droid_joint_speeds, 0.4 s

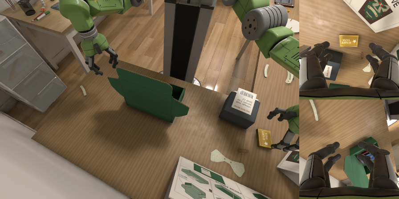R joints 3 -20 87 48 121 152 -30, 488 -199 985, 0 7 -100, -83 56 4, 45, tips 18 -31 147, 18 30 146, -18 30 146, -18 -31 147. L joints 37 11 56 33 137 125 -73, 485 503 897, -1 -1 -100, 99 15 -1, 98, tips 18 57 147, 18 -57 147, -18 -56 147, -18 57 147. Torso joints 748. Base. Camera 830 180 1463, -46 -25 -85, -39 92 -6

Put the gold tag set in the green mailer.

[0.01, 0.56, -0.20, -0.50, 0.26, -0.24, -0.83, 0.64, 0.000, 0.000, 0.000, 0.000, 0.000, 0.000, 0.000, 0.000, 0.000, 0.000, 0.000, 0.000, 0.00, 0.01, -0.01, 0.00, 0.01, -0.01, 0.00, 0.22, 0.000, 0.000, 0.000, 0.000, 0.000, 0.000, 0.000, 0.000, 0.000, 0.000, 0.000, 0.000, 0.000, 0.000, 0.000, 0.000]
